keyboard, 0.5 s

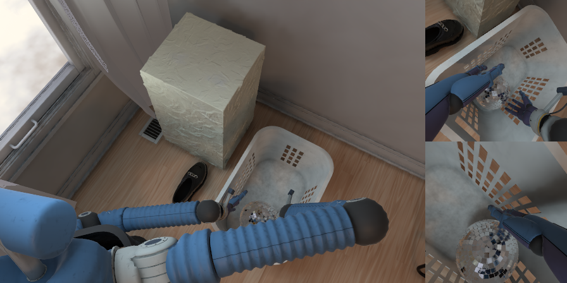R 211 1532 316, -60 72 36, 61 70 -38, 47, tips 78 101 98, 36 158 114, 6 169 121, -24 159 115. L 129 1370 283, 90 39 -20, 23 -81 -54, 54, tips 78 -101 98, 37 -164 106, 6 -175 115, -25 -167 107. Camera 1713, -2 91 40, 100 2 0

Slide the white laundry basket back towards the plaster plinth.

R> d34 r10 s6 k1 q2 l2 L> a27 r67 w28 i8 e13 l2
